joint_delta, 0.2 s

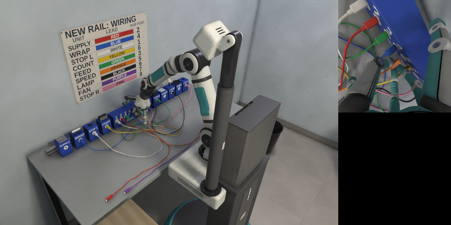R joints 3 18 113 14 28 74, 628 3 61, 36 10 -93, 5 -99 -9, 10, tips 0 -14 148, 103 -33 137, 6 11 147, -9 11 146, -107 -35 134. Torso joints 543. Base. Camera -408 812 969, 57 -60 -57, -72 -69 1

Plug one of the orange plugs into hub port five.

R500501496500502499490t500504497i500500500m498496498r502498499l500500500 B500500500
